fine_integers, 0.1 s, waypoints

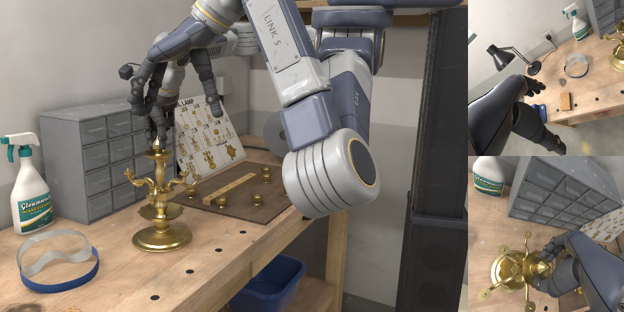R 530 30 257, -13 12 -98, 71 -68 -18, 36, tips 15 21 125, 24 72 125, 7 72 126, -10 40 66, -22 39 59. L 322 374 413, 0 0 -100, -100 0 0, 96, tips 15 12 123, 21 -106 124, 4 -106 125, -13 -107 122, -28 -104 102. Base. Camera 47 1016 536, 27 -92 -28, -96 -28 0
52980,2976,25747,-27374,-11736,1109,3613,1502,2112,12478,2407,7215,12527,663,7236,12561,-990,4015,6572,-2158,3940,5896,32182,37396,41339,22196,-22181,1,9600,1503,1200,12308,2110,-10567,12423,399,-10621,12530,-1255,-10690,12154,-2815,-10437,10222,0,0,0

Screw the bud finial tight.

52939,2950,25711,-27462,-11588,1122,3447,1510,2412,12481,2408,6962,12528,662,6933,12563,-995,4012,6545,-2138,3942,5900,32173,37435,41305,22193,-22199,7,9600,1503,1200,12308,2110,-10567,12423,399,-10621,12530,-1255,-10690,12154,-2815,-10437,10222,17,11,8
